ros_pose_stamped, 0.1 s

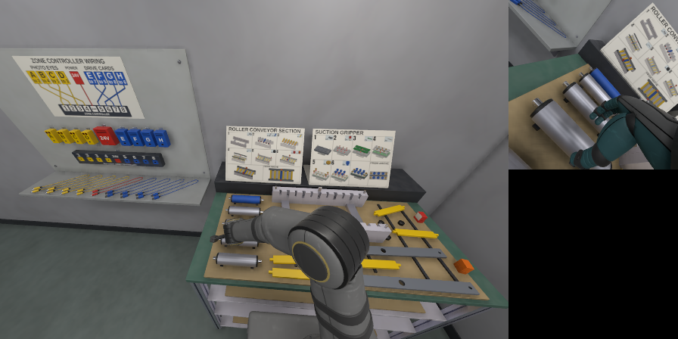R 421 250 78, 0 0 -100, 100 -1 0, 56, tips 13 5 105, 18 73 106, 3 73 105. Base. Camera 26 165 715, 80 5 -60, 6 -100 0
pose: {position: {x: 0.4208, y: 0.2497, z: 0.0780}, orientation: {x: 0.711, y: 0.704, z: -0.001, w: 0.002}}
gripper: {position: 0.0559}
thumb: {thumb_x: 0.0127, thumb_y: 0.0048, thumb_z: 0.1047}
index: {index_x: 0.0177, index_y: 0.0733, index_z: 0.1056}
middle: {middle_x: 0.0035, middle_y: 0.0733, middle_z: 0.1053}
base: {forward: 0.0000, left: 0.0000, turn_left: 0.000}

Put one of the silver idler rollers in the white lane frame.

pose: {position: {x: 0.4207, y: 0.2496, z: 0.0748}, orientation: {x: 0.711, y: 0.704, z: -0.001, w: 0.002}}
gripper: {position: 0.0564}
thumb: {thumb_x: 0.0122, thumb_y: 0.0046, thumb_z: 0.1042}
index: {index_x: 0.0177, index_y: 0.0734, index_z: 0.1056}
middle: {middle_x: 0.0035, middle_y: 0.0740, middle_z: 0.1053}
